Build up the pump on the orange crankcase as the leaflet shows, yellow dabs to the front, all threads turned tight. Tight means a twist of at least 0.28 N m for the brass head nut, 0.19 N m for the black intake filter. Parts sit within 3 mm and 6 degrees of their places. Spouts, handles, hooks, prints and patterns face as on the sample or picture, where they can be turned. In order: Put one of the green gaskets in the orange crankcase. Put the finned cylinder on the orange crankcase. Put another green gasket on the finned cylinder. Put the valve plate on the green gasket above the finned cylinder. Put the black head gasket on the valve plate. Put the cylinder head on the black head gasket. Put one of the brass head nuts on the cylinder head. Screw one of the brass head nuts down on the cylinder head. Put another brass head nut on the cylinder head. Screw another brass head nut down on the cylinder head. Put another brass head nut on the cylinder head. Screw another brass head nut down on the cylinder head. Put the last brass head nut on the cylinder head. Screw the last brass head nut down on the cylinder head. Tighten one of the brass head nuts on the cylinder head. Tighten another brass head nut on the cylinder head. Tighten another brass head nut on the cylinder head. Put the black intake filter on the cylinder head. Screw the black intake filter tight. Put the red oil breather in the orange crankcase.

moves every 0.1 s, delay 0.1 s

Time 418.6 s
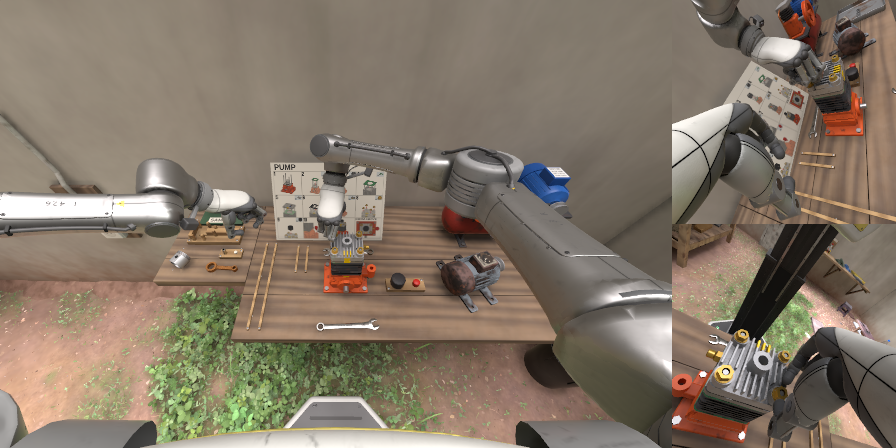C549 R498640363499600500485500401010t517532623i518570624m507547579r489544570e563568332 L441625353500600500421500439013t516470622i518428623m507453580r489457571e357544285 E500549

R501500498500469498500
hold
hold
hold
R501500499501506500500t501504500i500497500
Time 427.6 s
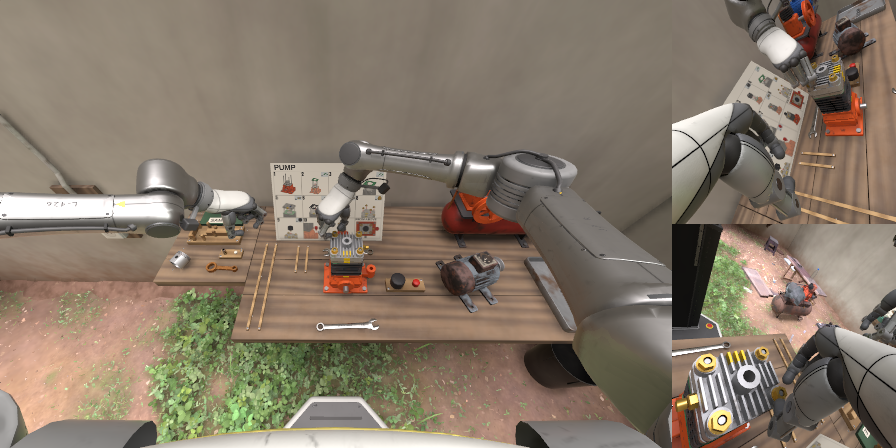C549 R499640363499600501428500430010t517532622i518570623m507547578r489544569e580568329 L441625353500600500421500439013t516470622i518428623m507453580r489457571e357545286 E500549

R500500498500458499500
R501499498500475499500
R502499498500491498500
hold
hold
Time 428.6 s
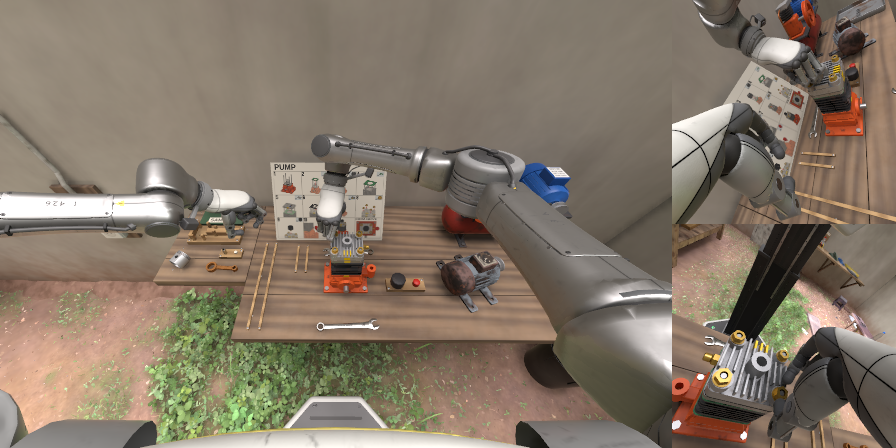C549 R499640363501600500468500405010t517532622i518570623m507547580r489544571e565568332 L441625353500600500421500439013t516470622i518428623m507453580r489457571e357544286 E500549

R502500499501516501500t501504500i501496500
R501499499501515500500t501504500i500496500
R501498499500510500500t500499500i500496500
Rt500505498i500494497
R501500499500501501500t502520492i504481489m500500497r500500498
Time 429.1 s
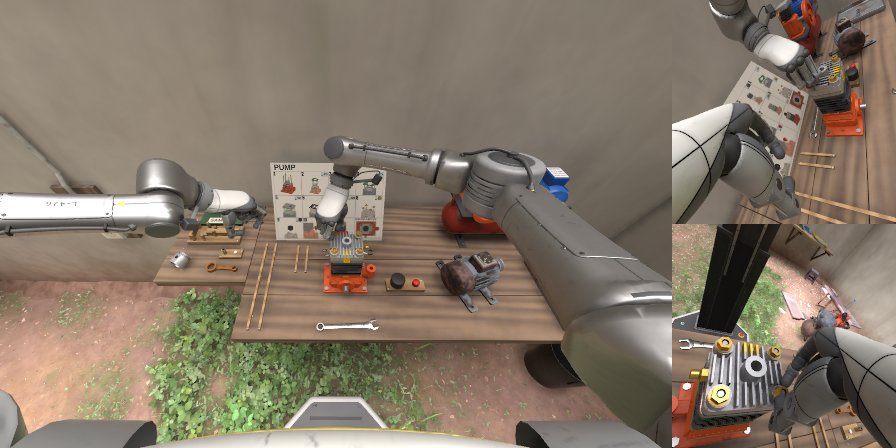C549 R498640363501600500446501416003t517536622i519565624m507547580r489544571e572568331 L441625353500600500421500439013t516470622i518428623m507453580r489457571e357544286 E500549

R501500499500502500500t504533483i507471479r500500497
R501499499500505500500t504535480i507470477m500500496r500500497
R501499499500509500500t505536480i508469477m500500497r500500497
R501499498500512501500t504536480i507469477m500500497r500500497e511499498
R501500498500513501500t504535480m500500497r500500497
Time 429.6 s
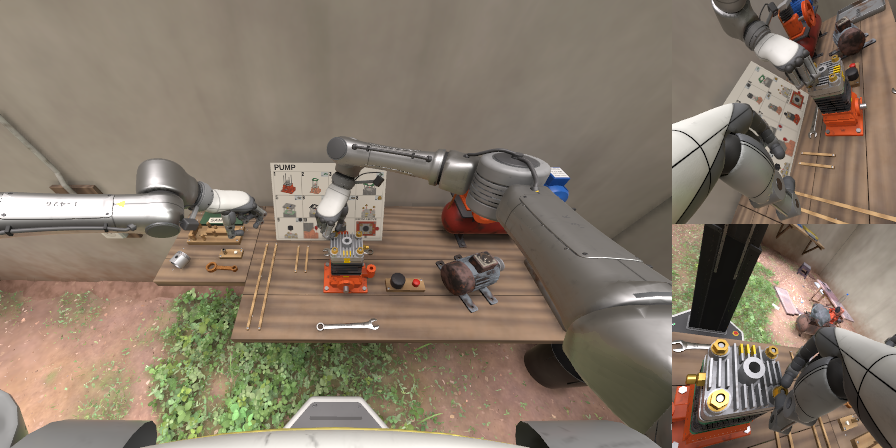C549 R499640363501600500440501420001t518538622i519563623m507547575r489544567e574569331 L441625353500600500421500439013t516470622i518428623m507453580r489457571e357544286 E500549

R501500498500514500500t504535479m500500497r500501497
R501500498500515500500t505535479m500500497r500501497
R501500498500515500500t505535479m500500497r500501497
R502500498500514501500t505535479m500500497
R502500498500514501500t505535479m500501498r500501498
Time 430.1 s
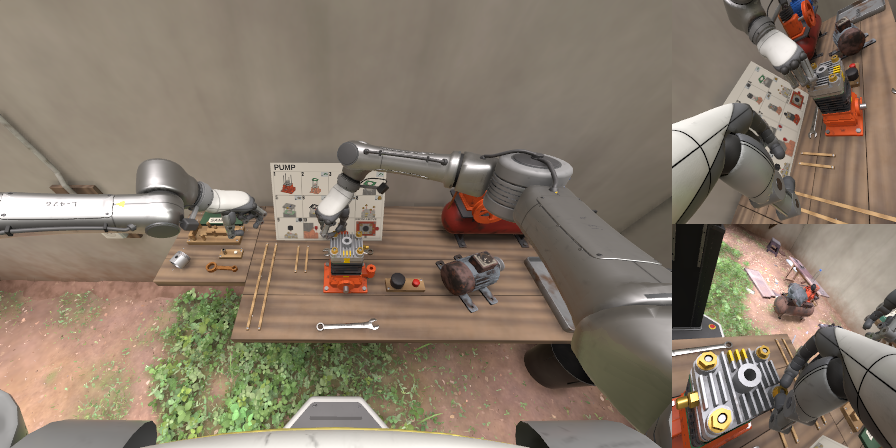C549 R498640363501600500422501438000t518538622i520563623m507547571r489545562e581568329 L441625353500600500421500439013t516470622i518428623m507453580r489457571e357544286 E500549

R501500498500514500500t505535479m500501498e511497497
R501500498500515500500t505535479m500502499r500502499
R501500498500515500500t505535479
R501500498500515501500t505535479
R501500498500514501500t505535479
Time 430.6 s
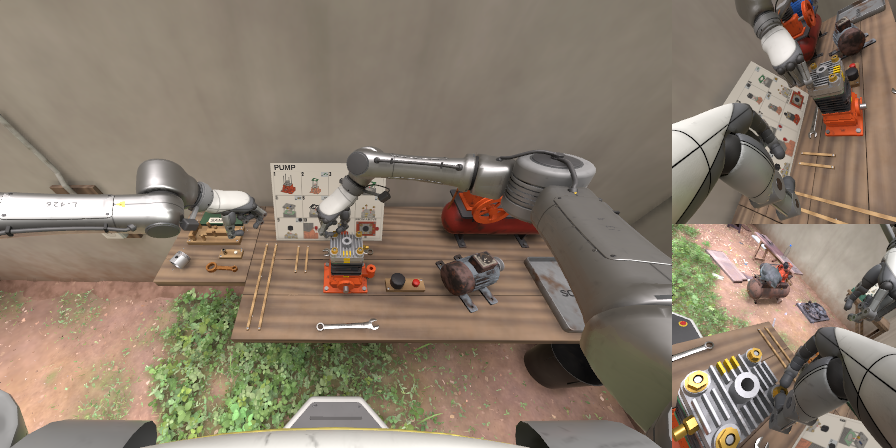C549 R498640363501600500409501459001t518539622i520563623m507549568r489547560e588567327 L441625353500600500421500439013t516470622i518428623m507453580r489457571e357545286 E500549

R501500498500509500500t505535479
Rt505535479
Rt505535479
Rt505535479
Rt503528486i504474484
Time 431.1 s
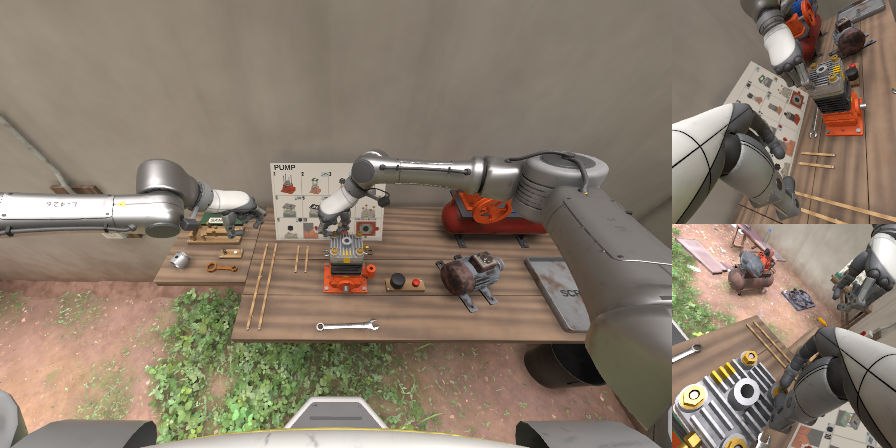C549 R499640363501600500405500470001t518539622i520563623m507549568r489547560e591566326 L441625353500600500421500439013t516470622i518428623m507453580r489457571e357545286 E500549

Rt501510496i501490495
Rt500499500i500501500
hold
R501500498501499500500t500499500i500502500
R501499498501496500500t500499500
R501497499500491500500t500497500i500503500
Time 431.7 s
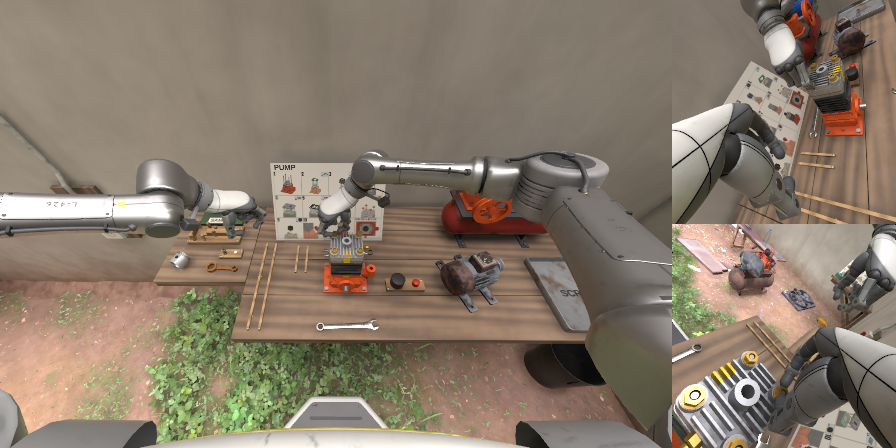C549 R499641363501600500405501469004t517536622i520565623m507549568r489547560e591566326 L441625353500600500421500439013t516470622i518428623m507453580r489457571e357545286 E500549

R501498499500480500500t499496500i499504500
R501499499500471500500t499496500m500500501r500499501
R500500499500477500500m500499506r500498505e475503507
Rr500497507
Ri499501500m499500506r500497507
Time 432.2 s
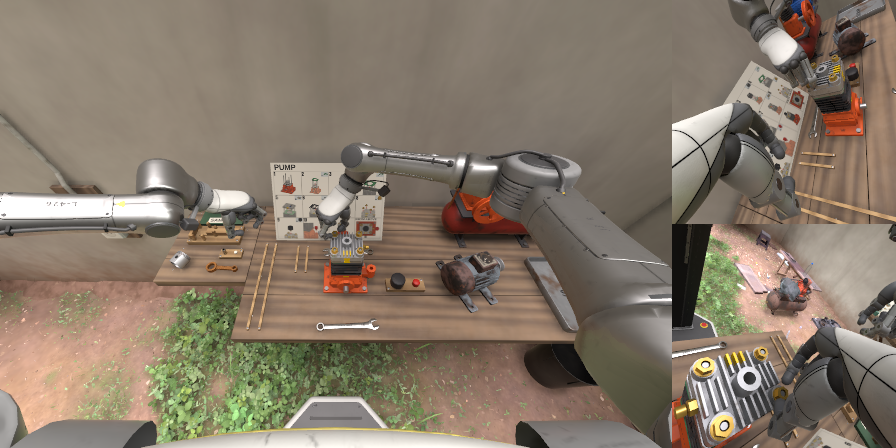C549 R499640363500600501420501440010t517532622i519569623m507548572r489545563e584568329 L441625353500600500421500439013t516470622i518428623m507453580r489457571e357544286 E500549

Rm499500506r500499506
R501499498500501500500t500502500i499499501m500499506r500500504
R501500499500508500500t501505500i500496500
R500500499500514500500
R501500499500512500500t501505500i501495500
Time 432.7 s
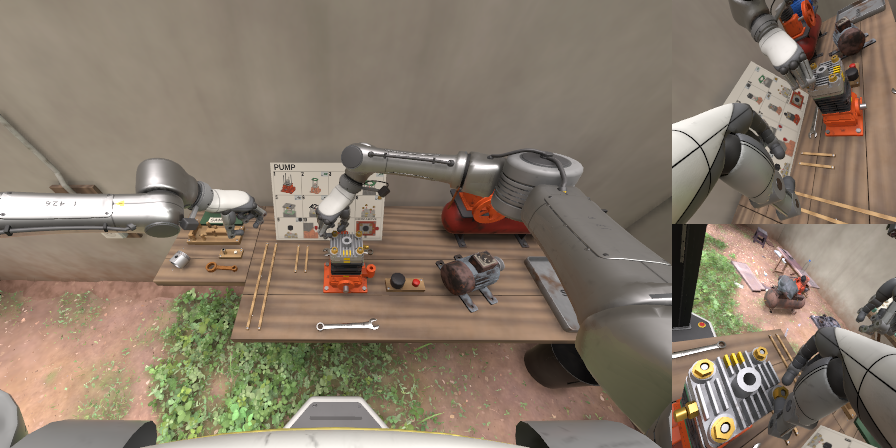C549 R499640363501600500416501446006t517535622i518568624m507547580r489544571e584567329 L441625353500600500421500439013t516470622i518428623m507453580r489457571e357544286 E500549

R502499499500506501500t501505500i501495500
Rt500499500
R501499498500502500500t501506498i501494497
R501500498500505500500t502521491i504480488m500500497r500500498
R502500499500509500500t504534482i506471479r500500497
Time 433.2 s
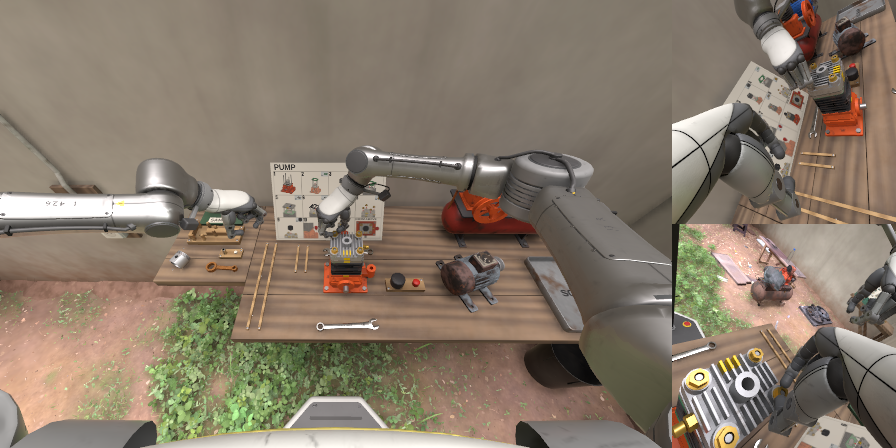C549 R498640363500600500411500454002t517537622i519563623m507547580r489544571e587567328 L441625353500600500421500439013t516470622i518428623m507453580r489457571e357544286 E500549

R502499498500511500500t505537479i507469477m500500496r500500497
R502499498500512500500t505537478m500500497r500500497e506496499
R501500498500513500500t505537478i507468476m500500497r500500497
R501500498500513501500t505536479m500500497r500500497
R501500498500513501500t505536479m500500497r500501497
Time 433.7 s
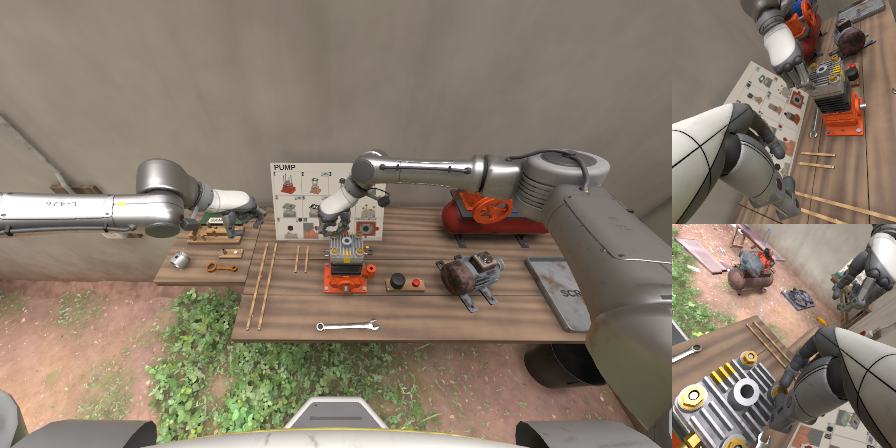C549 R499640363501600500404501473000t518539622i520563623m507547574r489544566e591565327 L441625353500600500421500439013t516470622i518428623m507453580r489457571e357544286 E500549

R501500498500513500500t505536478m500500497r500501497
R501500498500513500500t505536478m500500497r500501497
R501500498500513500500t505536478m500500497r500501497
Rt505536478m500501497
Rt505536478r500501499
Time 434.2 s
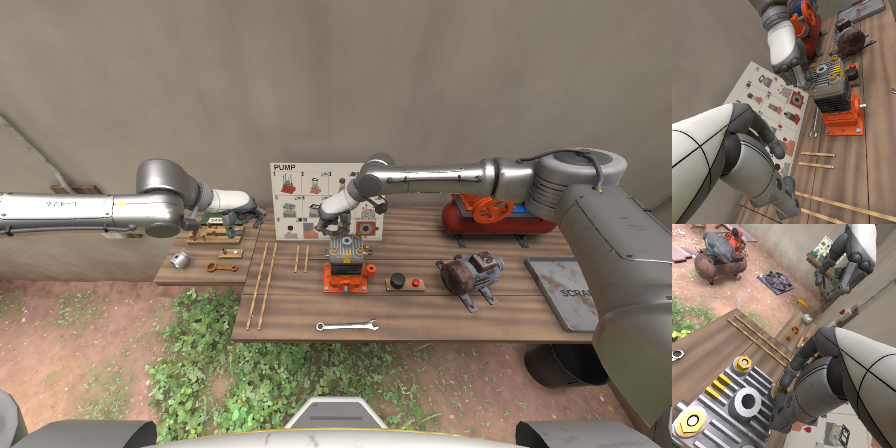C549 R499640363501600500400501493000t518539622i520563623m507547569r489545561e595564325 L441625353500600500421500439013t516470622i518428623m507453580r489457571e357545286 E500549

R501500498500502501500t505536478m500501499
Rt506536478
Rt506536478
Rt504529485i505474483
Rt501510496i501490495
Rt500499500i500501500
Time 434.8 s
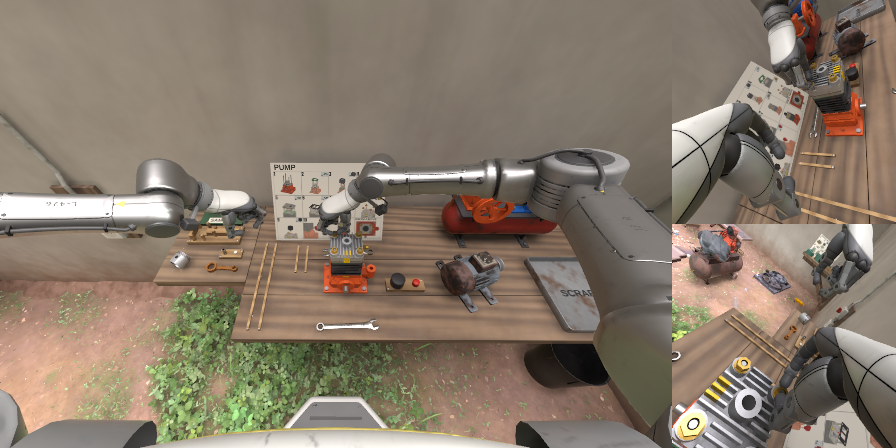C549 R499640363500600500400500494001t518538622i520563623m507548568r489546561e596564325 L441625353500600500421500439013t516470622i518428623m507453580r489457571e357544286 E500549

R501500498501501500500
R501500498501500500500t500499500i500502500
R501499499500497500500t500499500
R501498499500491500500t500497500i500503500
R501497500500477499500t499494500i499506500m500499504r500499503
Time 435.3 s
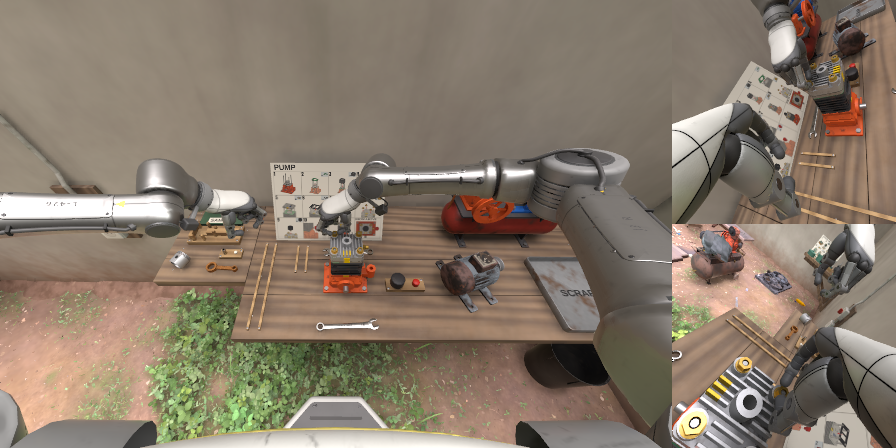C549 R499640363500600500400500491004t517536622i520565624m507548568r489546561e596564325 L441625353500600500421500439013t516470622i518428623m507453580r489457571e356545286 E500549

R500498500500463499500t499495500i499504500m500499507r500499506
R499498499500454500500t500497500m500498508r500499506e457508513
R499498498499452500500i499500500m500500507r500499506
R499498498499452500500m500500505r500499505
R499499498499453500500
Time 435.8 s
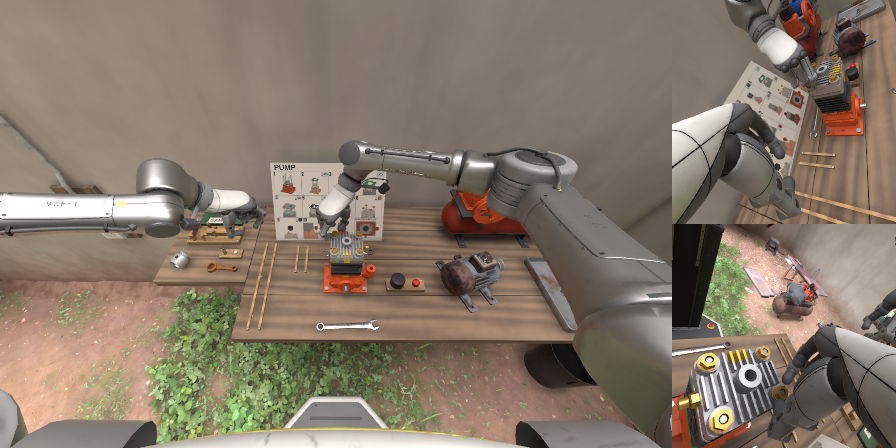C549 R499640363500600500428500430011t516531622i518570624m507547577r489544568e582567329 L441625353500600500421500439013t516470622i518428623m507453580r489457571e357544286 E500549

R501500498500453499500e444499507
R501500498500455499500m499500501
R501499498500470499500
hold
R502498499
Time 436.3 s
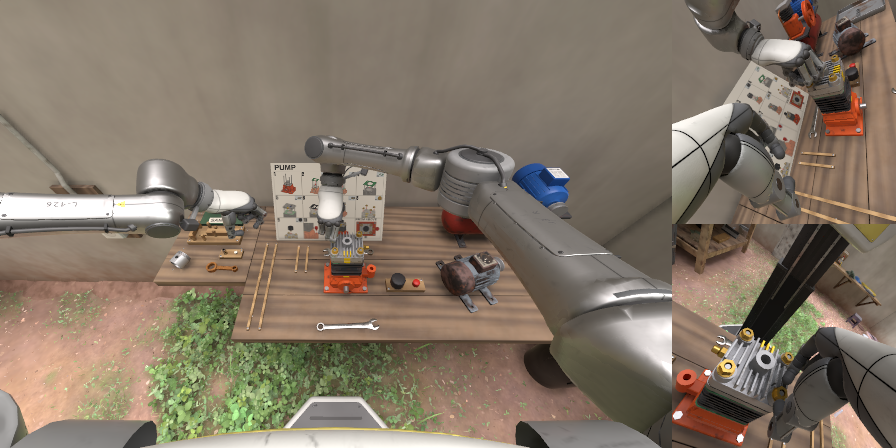C549 R499640363499600499487499401011t516531622i518570624m506547580r489544571e560568332 L441626353500600500421500439013t516470622i518428623m507453580r489457571e357545286 E500549

hold
R501499499
hold
R500499499501503500500t500504500i500497500
R501500499501509500500t501505500i501495500
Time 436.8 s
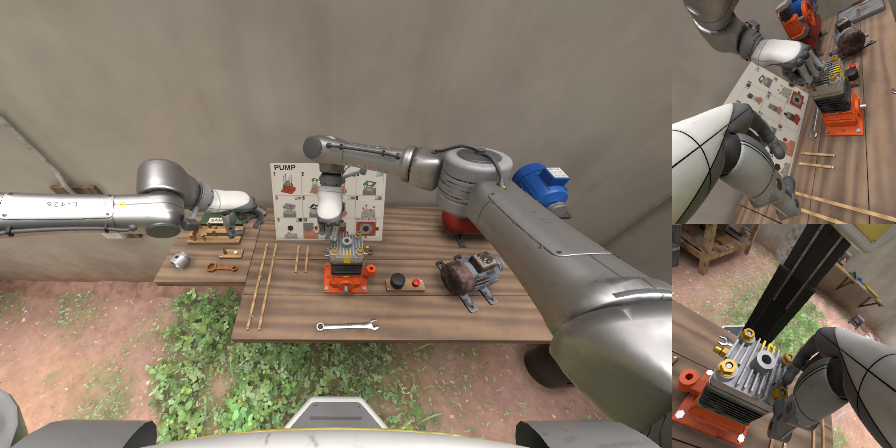C549 R498640363500600500487500401011t516531622i518570624m506547580r489544571e559567332 L441625353500600500421500439013t516470622i518428623m507453580r489457571e357545286 E500549

R502500499500510500500t501505500
R502500499500506500500t501505500i501495500
R501499499500503500500t501505500i500495500
Rt500501500i499500500
R501499498500503500500t501514495i502487493m500501499r500500499
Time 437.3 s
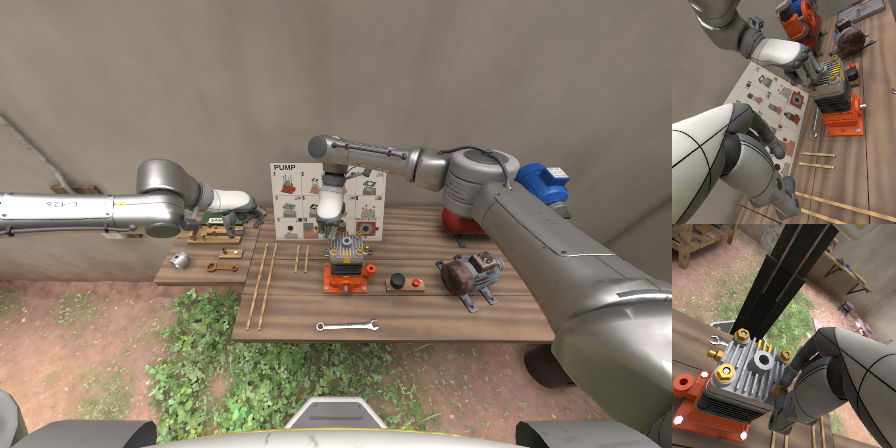C549 R498641363501600500476500403002t517537623i519565624m506546580r489544571e561568332 L441625353500600500421500439013t516470622i518428623m507453580r489457571e357545286 E500549

R501500498500507500500t503527487i505474483m501500497r500500497e503499500
R501500498500511500500t505536479i508467475m500500496
R502500498500513501500t505536479r500500497
R502500498500513501500t505537478i507468476m500500497r500500497
R502500498500514500500t505537478m500500497r500500497
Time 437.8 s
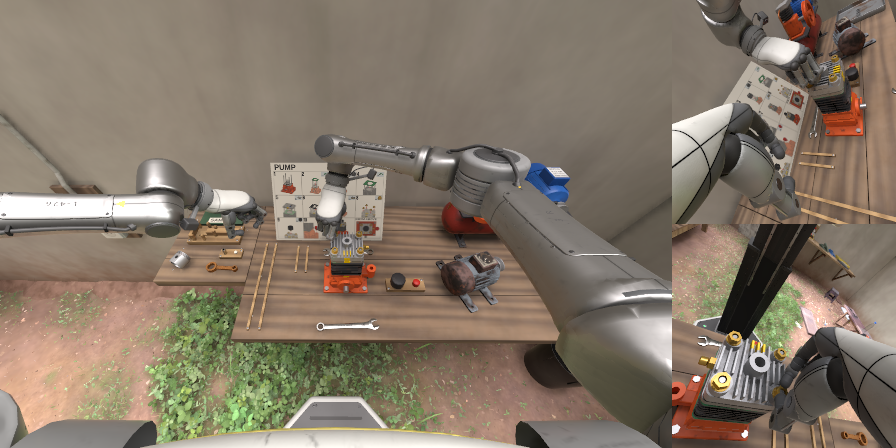C549 R498640363500600500461500408000t518538622i520563623m506547576r489544567e566567332 L441625353500600500421500439013t516470622i518428623m507453580r489457571e357544286 E500549

R501500498500514500500t505537478m500500497r500500497
R501500498500514500500t505537478m500500497r500501497
R501500498500515501500t505537478m500500497r500501497
R501500498500515501500t505537478m500500497r500501497e515499497
R501500498500515500500t505537478m500501497r500501498
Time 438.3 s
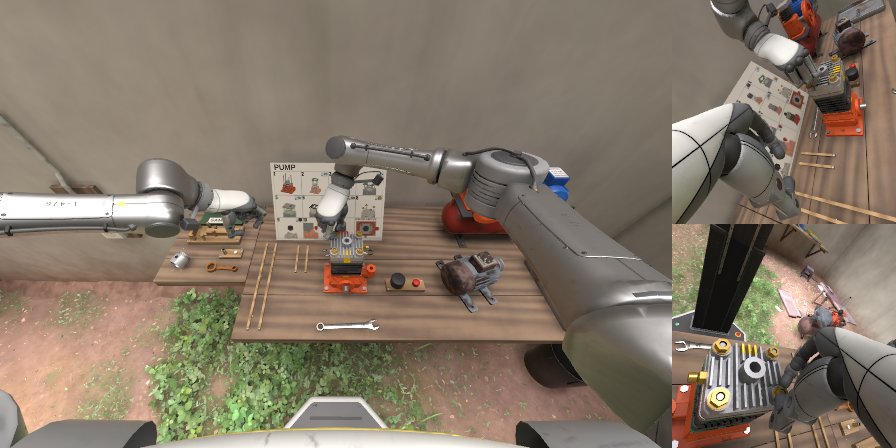C549 R498640363500600500441500419001t518538622i520563623m507547571r489545562e573568331 L441625353500600500421500439013t516470622i518428623m507453580r489457571e357544286 E500549

R501500498500515500500t505537478i507467475
R501500499500515500500t505537478r500501499
R500501499500515501500t505537478m500501499
R500501499500515501500t505537477
R500501499500515501500t506537477
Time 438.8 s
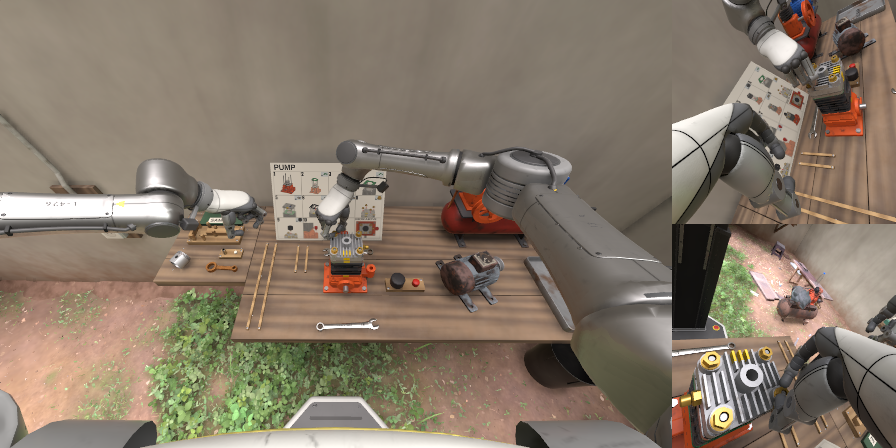C549 R499640363501600500424501435002t518538623i520564624m507548568r489546560e580567330 L441625353500600500421500439013t516470622i518428623m507453580r489457571e356544286 E500549

R500501500500515500500t506538477
R499500500501515500500t506538477
R499500500501513501500t506538477e509497498
Rt506538477
Rt505537477
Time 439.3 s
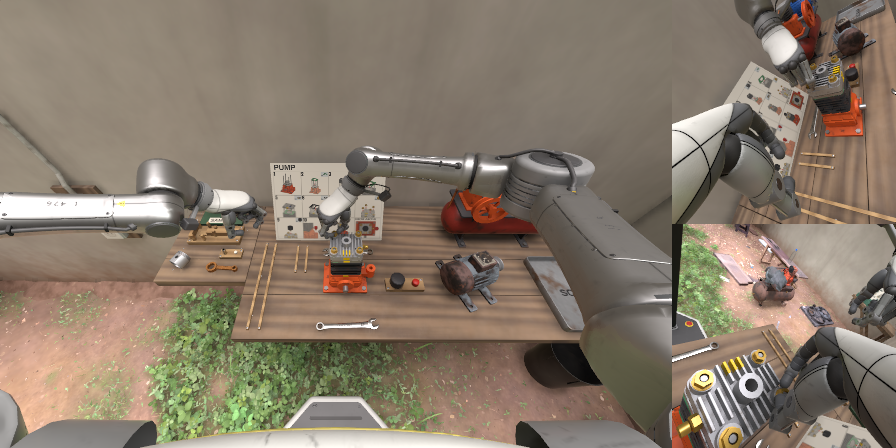C549 R499640363500600500411500454001t518538623i519564624m507549568r489546560e586566329 L441625354500600500421500439013t516470622i518428623m507453580r489457571e356545286 E500549

R499500502t505537477
R499500502500500500500t505537477
Rt505537477
Rt505537476
Rt502521491i503481490
Rt500500501i500499500
Rt500499500i500501500
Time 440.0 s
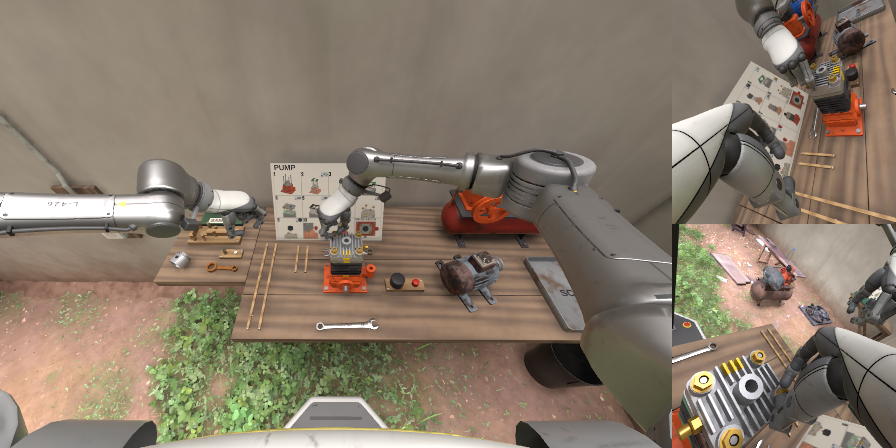C549 R499640363500600500411500454002t518538623i519564624m507549568r489546560e587566328 L441625354500600500421500439013t516470622i518428623m507453580r489457571e356545287 E500549

hold
R499500501500498500500t500499499i500502500
R500498500500494500500t500499500i500502500
R501497499501485500500t499495500i499505500m500500501r500500501
R501498498501473500500t499494499i499506500m500499506r500498505
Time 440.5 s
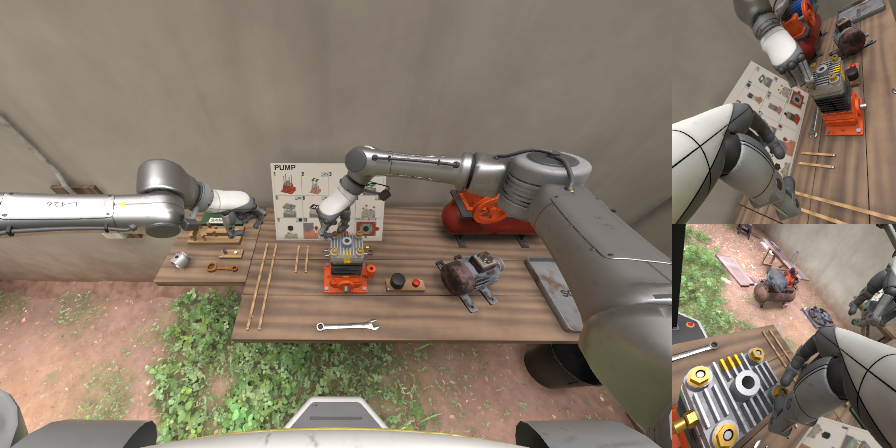C549 R499640363500600500414500449006t517535623i519567624m507549568r489546560e586566328 L441626353500600500421500439013t516470622i518428623m507453580r489457571e357545286 E500549

R500500498500473500500i499504500m500498508r500499506
R499499499499484500500t500499499i499500500m500498508r500499506
R501499499m500500506r500499506
Rm500501504
Rt500501500m500500502r500499503
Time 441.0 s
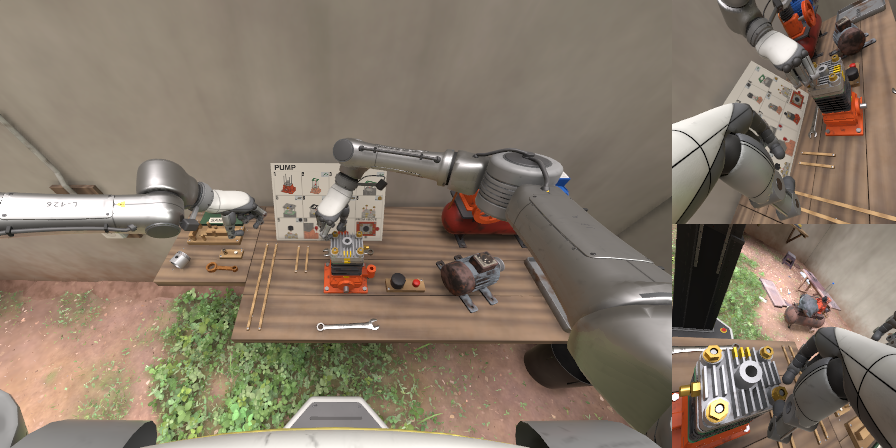C549 R499640363500600500432500427011t516531622i518570624m507547578r489544569e578568330 L441626353500600500421500439013t516470622i518428623m507453580r489457571e357545286 E500549

Rm500500502
R500499499500499500500t500501500i500498500r500500501
R500500499500494500500t501505500i501495500
R500500498501488500500i501495500
R501499499501484500500t501505500i501494500
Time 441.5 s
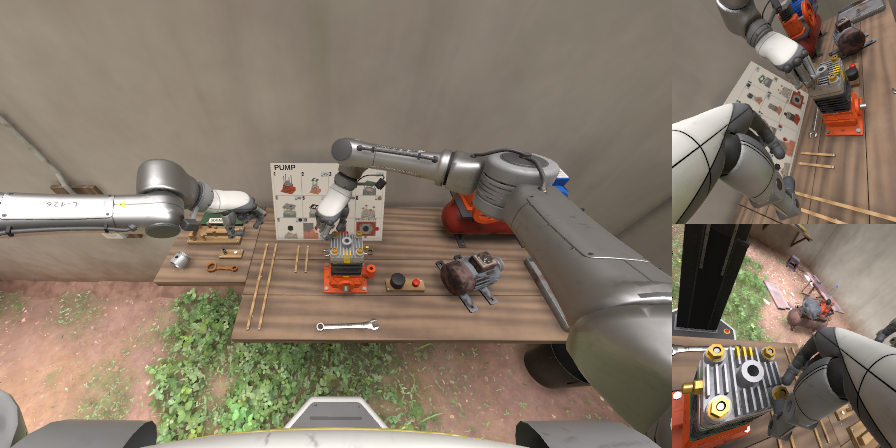C549 R498641363500600500436500423007t517534622i518568624m507547580r489544571e576568330 L441626353500600500421500439013t516470622i518428623m507453580r489457571e357545286 E500549

R501499499500484500500t500501500i500495500e478497504
R501499498500484499500t500499500i500497500
R501500499500484499500t501514495i502487493m500500499r500500499
R501500499500484500500t503528488i505475483m500500497r500500497
R501500499500485500500t505536480i508468474m500500496
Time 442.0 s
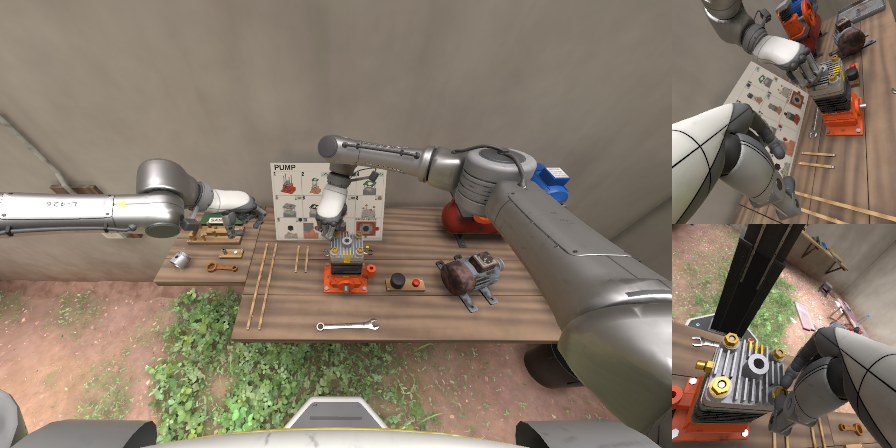C549 R499640363500600500461500408001t518538622i519563624m507547579r489544571e568567332 L441625353500600500421500439013t516470622i518428623m507453580r489457571e357545286 E500549

R501500498500490500500t505535481r500500497
Rt505536479i508467474m500500497r500500497
R500500498500500500500t505536479m500500497r500500497
R500500498500502500500t504536479m500500497r500500497
R500500498500505500500t504535479m500500497r500501497
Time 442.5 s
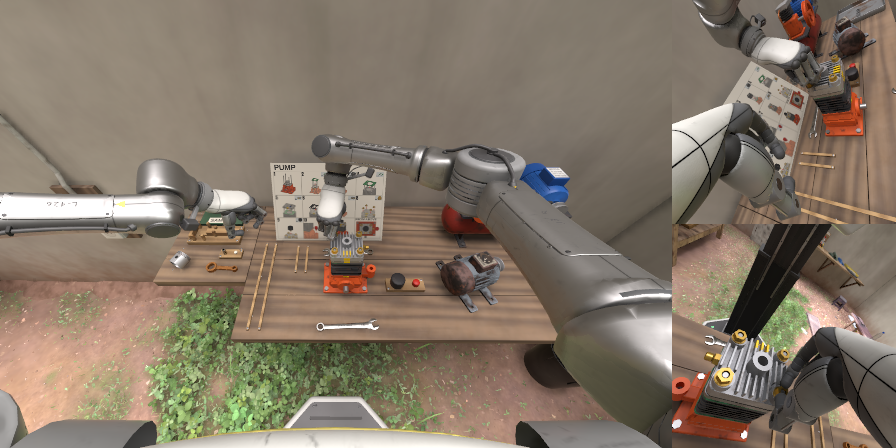C549 R499640363500600500470500404000t518539622i519563623m507547574r489544566e564567332 L441625353500600500421500439013t516470622i518428623m507453580r489457571e357545286 E500549

R500500498500509500500t504535479m500500497r500501497
R501500498501512500500t505535479m500500497r500501497
R501500498501513500500t505536479m500500497
R501500498500514500500t505536479m500501498r500501498e511500499
R501500498500514501500t505536479m500501498
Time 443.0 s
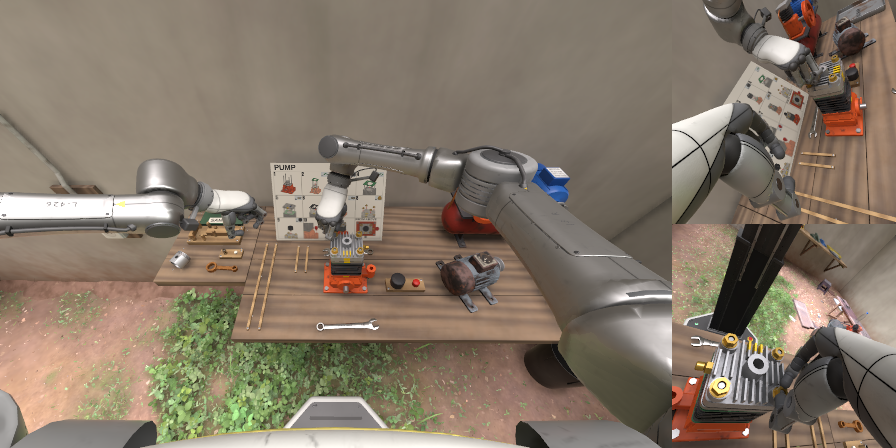C549 R498640363501600501455501411000t518538622i519563623m507547569r489545561e568568332 L441625353500600500421500439013t516470622i518428623m507453580r489457571e357545286 E500549

R501500499500514501500t505536479m500502499r500502499
R501501499500515501500t505536479
R501501498500515500500t505536478
R502501498500515500500t505536478
R502501498500515500500t505536478i508467475
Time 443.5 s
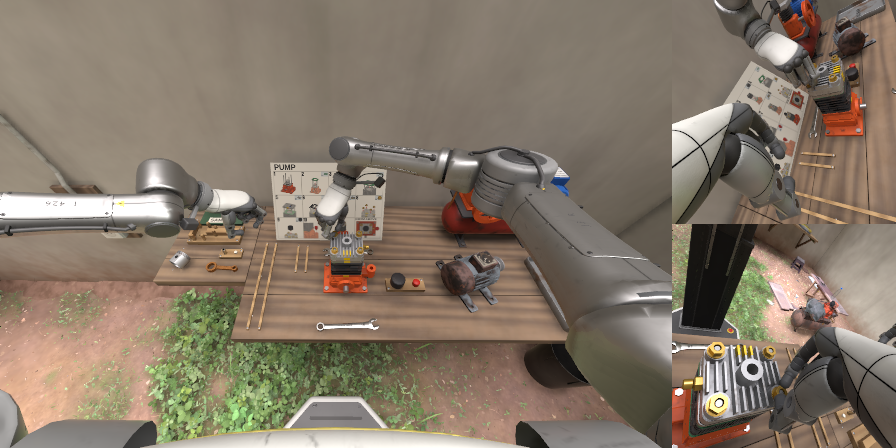C549 R498640363501600501435501424002t518538623i519563623m507549568r489547560e575567331 L441625353500600500421500439013t516470622i518428623m507453580r489457571e357544286 E500549

R502501498500515500500t505536478e513499497
R503501497500515501500t505537478
R503501497499515501500t505537478i508467476
R503501497499515500500t505537477
R503502496500515500500t505537477
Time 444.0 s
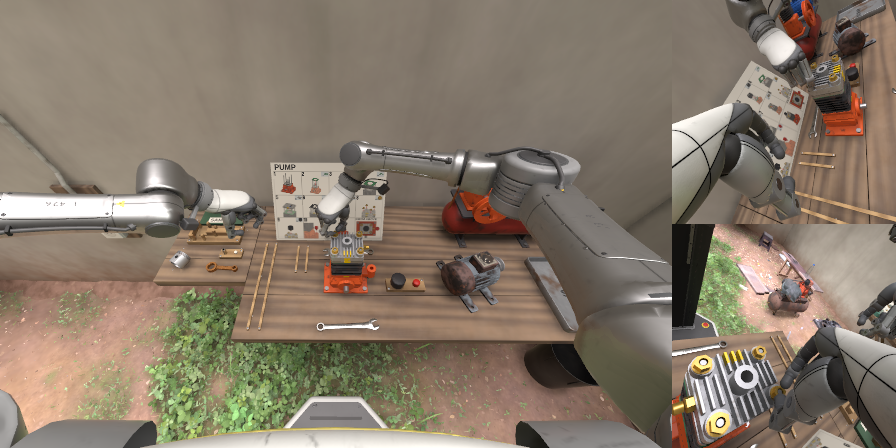C549 R498640364500600500419500442001t518538623i519563623m507549568r489547560e583566329 L441625353500600500421500439013t516470622i518428623m507453580r489457571e357544285 E500549

R503502495500515500500t505536477
R503502495500514500500t505536477
R503502495500509500500t505536477
Rt505536477
Rt505536477
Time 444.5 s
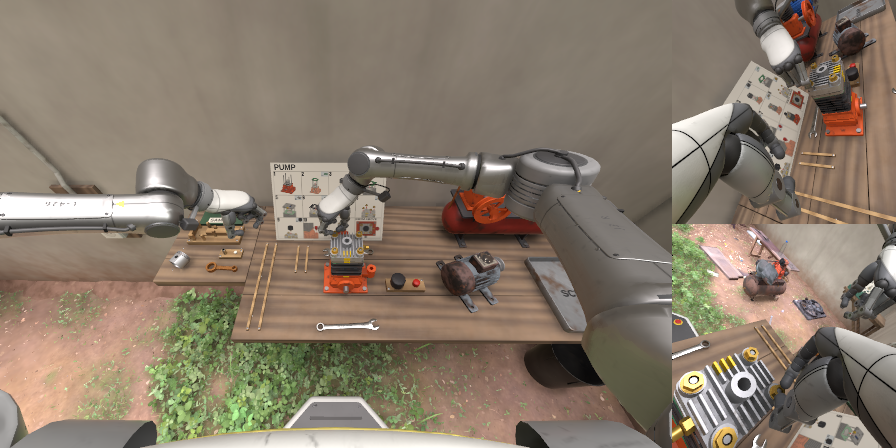C549 R498640364500600501409501459001t518539623i519563623m507549568r489547560e588566327 L441625353500600500421500439013t516470622i518428623m507453580r489457571e357544285 E500549

Rt505536477
R503502494499500500500t503528484i505474484
Rt501510496i502490496
Rt500499500i500501500
R503502494
R503502495500499500500t500499500
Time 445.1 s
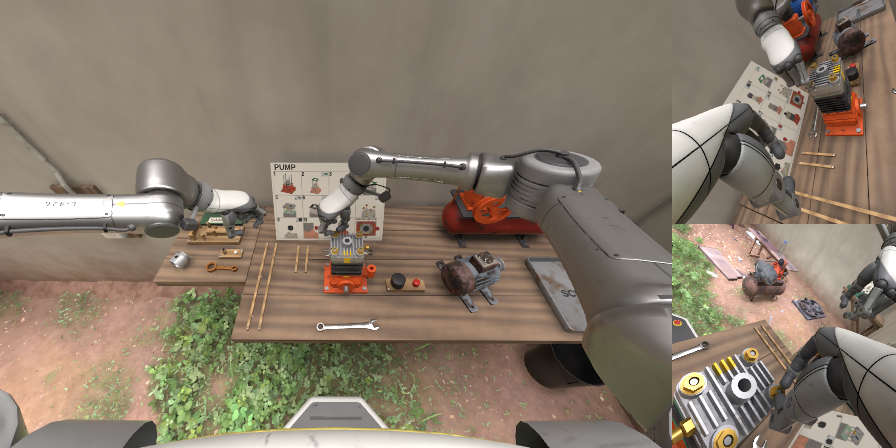C549 R499640363500600501409500459002t517538623i519563623m507549568r489547560e589566327 L441625353500600500421500439013t516470622i518428623m507453580r489457571e357544285 E500549

R502500498500496500500t500499500i500501500e492500503
R501499499500491500500t500497500i500503500
R500499500500480500500t499493500i499506500m500499503r500498503
R500500499500471500500t499495499i499507500m500498507r500497507
R500499499500477500500i499503500m500498508r500497507
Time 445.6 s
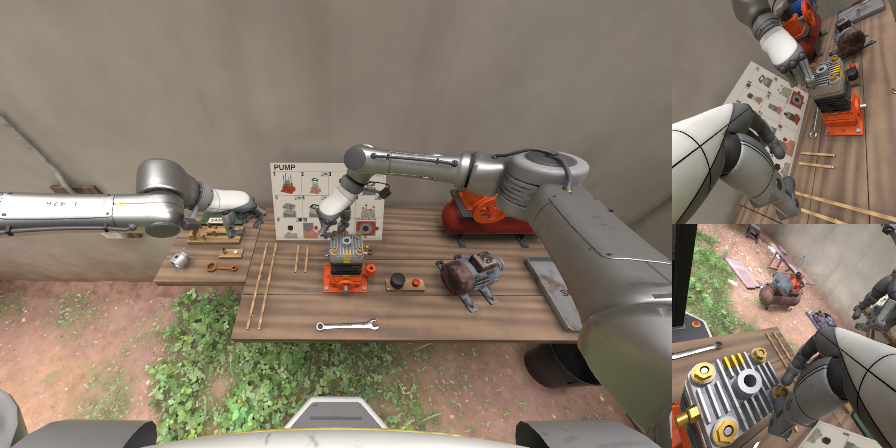C549 R499640363500600501418500442010t517533623i518569623m507548570r489546562e585566328 L441625353500600500421500439013t516470622i518428623m507453580r489457571e357544286 E500549

Rm500499508r500499506
Ri500498500r500499504
Rm500500503r500500503
R501499498500499499500t500501500m500501502r500500502
R500500499500493499500t501504500i501496500
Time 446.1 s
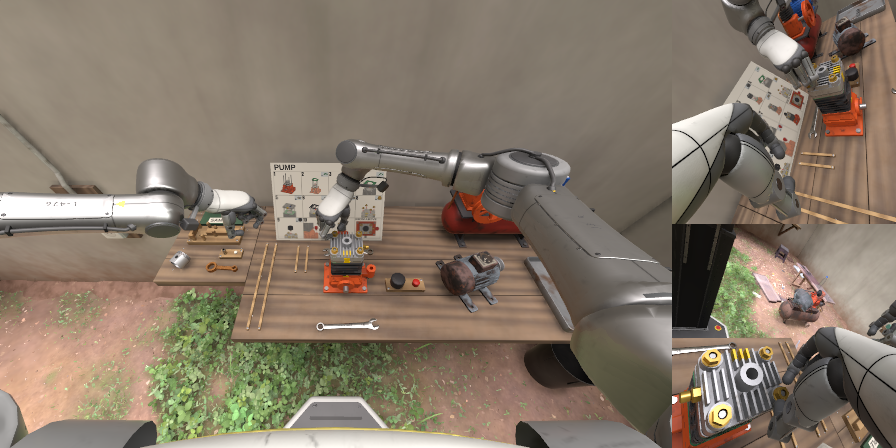C549 R499640363500600501428500431011t517531622i518570623m507546579r489543570e580568330 L441625353500600500421500439013t516470622i518428623m507453580r489457571e357544286 E500549

R500500499500486500500r500500501
R501499499500482500500t501504500i501496500e478499504
R501499498500481500500t501504500i500496500
R501499499500482500500t501504500i500496500
R501500498500482500500t500501500i500496500
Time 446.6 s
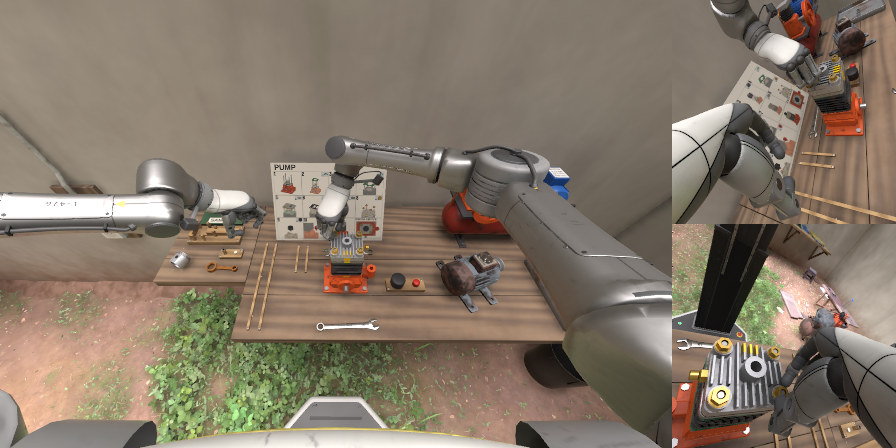C549 R499640363500600500448500414004t517536622i519565624m507547580r489544571e573567331 L441625353500600500421500439013t516470622i518428623m507453580r489457571e357544286 E500549

R501500498500482499500t500505498i501494497
R501500499500483499500t502519492i504481489m500500497r500500497
R500500499500489499500t504532484i507471479
Rt505536480i508469476m500500496r500500497
Rt505536480i508468476m500500497r500500497
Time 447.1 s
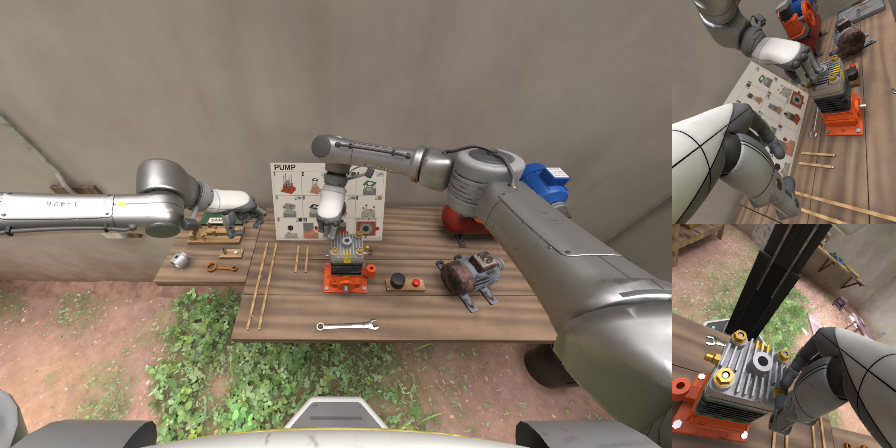C549 R499640363501600500472500404001t518538622i519563623m507547578r489544569e564568332 L441625353500600500421500439013t516470622i518428623m507453580r489457571e357544286 E500549

R501500498500502500500t505535480m500500497r500500497
R501500498500505500500t505535480m500500497r500500497
R501500498500509500500t505535480m500500497r500500497e505499500
R501500498500512501500t505535480m500500497r500501497
R501500498500514501500t505535480m500500497r500501497
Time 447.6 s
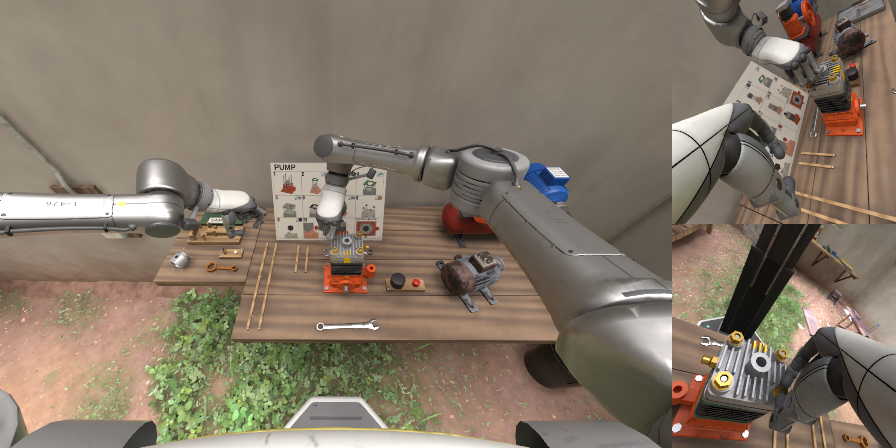C549 R499640363501600500464501407001t518538622i519563623m507548573r489544564e565567332 L441625353500600500421500439013t516470622i518428623m507453580r489457571e357544286 E500549

R501500498500514500500t504535479m500500497
R501500498500514500500t504535479m500500497r500501498
R501500499500515500500t504535479m500501498
R501500499500515501500t504535479m500501498r500501499
R501500499500516501500t505535479r499501499
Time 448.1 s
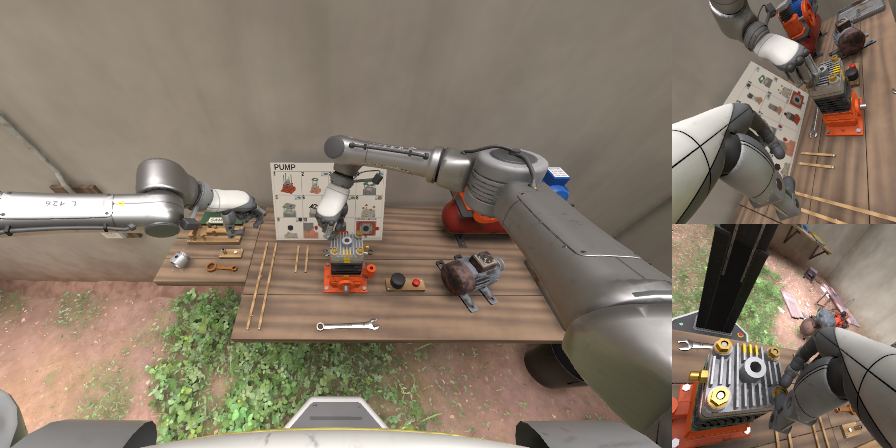C549 R499640363501600500444501417001t518538622i520563623m507548568r489545561e572567331 L441625353500600500421500439013t516470622i518428623m507453580r489457571e357544286 E500549

R501501499500516501500t505535479i507467475e514500497
R501501499500516500500t505536479
R500501499500515500500t505536479
R500501499500515501500t505536479
R500501499500516501500t505536478
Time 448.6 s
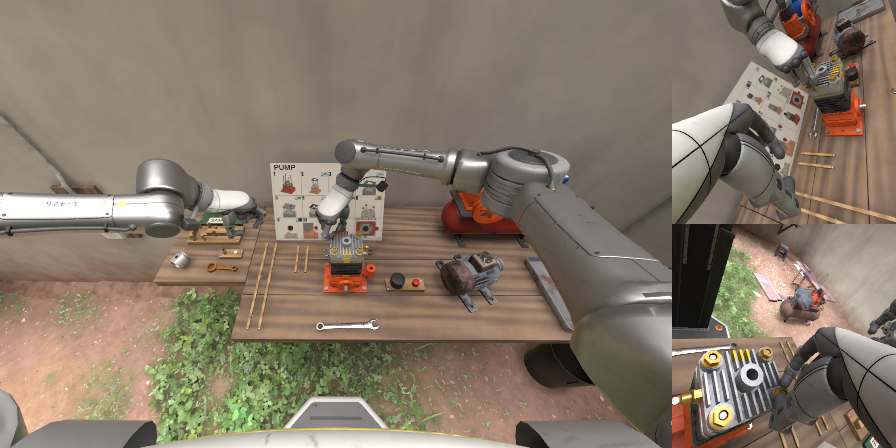C549 R499640363501600500426501433002t518538623i520564623m507549567r488546560e579567330 L441625353500600500421500439013t516470622i518428623m507453580r489457571e356545286 E500549

R500501500500516501500t505536478
R500501500500516500500t505536478
R500501500500516500500t505536478
R500501501500514501500t505536477e509498498
R498500502500509501500t505535478i507468476
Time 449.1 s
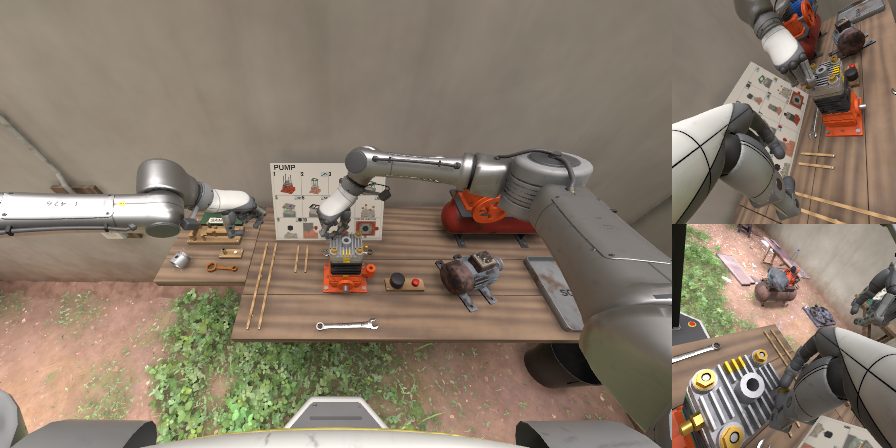C549 R499640363501600500411501454000t518539622i520563623m507549567r488546560e586566329 L441625354500600500421500439013t516470622i518428623m507453580r489457571e356545287 E500549

R498499503t505534479
Rt505534479
Rt505534479i507470478
Rt503527486i504476484
Rt501510496i501492496
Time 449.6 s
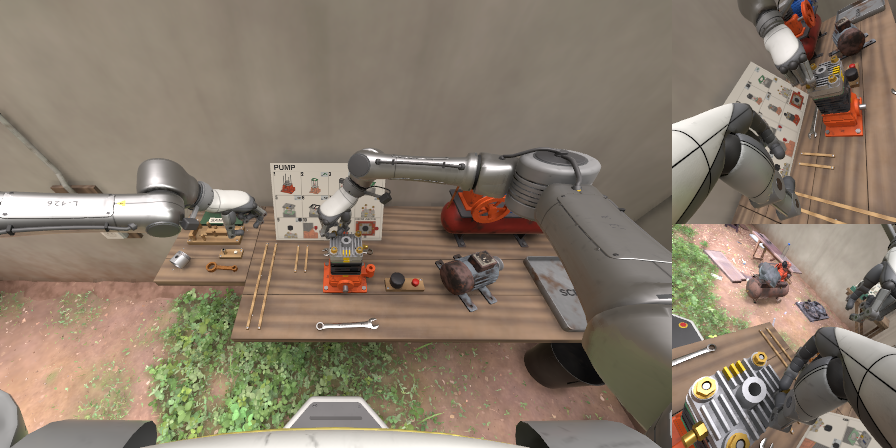C549 R499640362501600499409501458000t518539622i520559621m507549567r488546560e588566329 L441625354500600500421500439013t516470622i518428623m507453580r489457571e356545287 E500549

Rt500500499i500502501
Rt500499500i499503501
R498499506501500501500t500499500i499504501
R499498503501497500500t500499500
R500497500500492500500t500498499i500502499
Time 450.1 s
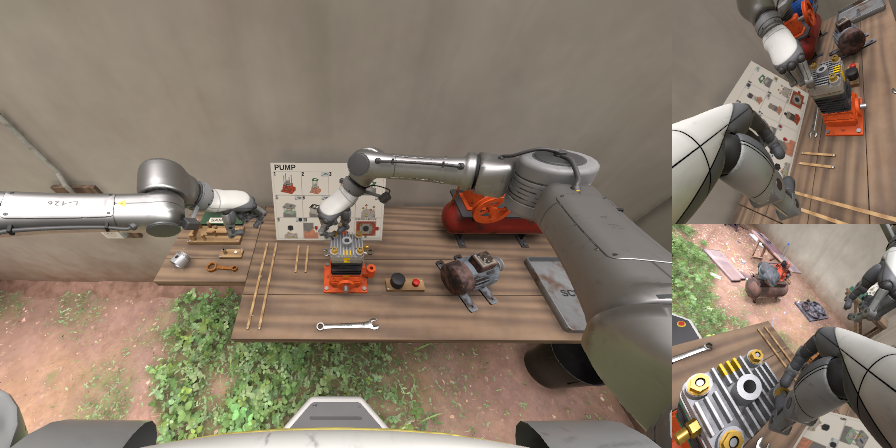C549 R499640363500600500409500457003t517537623i520564623m507549567r488546560e588566328 L441625354500600500421500439013t516470622i518428623m507453580r489457571e357545286 E500549

R501498499500480500500t499494500i499505500m500499504r500499503
R501499499500471500500t499494499i499507500m500498507r500499506
R500499498500477500500t499496500i498506501m500498508r501499506
Rt500499500i499501501m500500507r501499506
Rm499500506r501499505
